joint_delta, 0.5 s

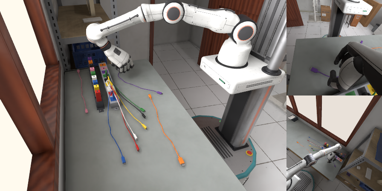R joints 21 70 41 -146 -124 66, 619 -302 44, -6 -37 -93, -82 55 -17, 12, tips 24 43 154, 25 91 156, 9 62 105, -14 57 94, -30 55 84. Torso joints 566. Base. Camera 825 769 651, -25 -76 -61, -95 31 0

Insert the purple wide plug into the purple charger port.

R500499501502499501499t500500500i500500500m500500500r500500500l500500500 B500447500
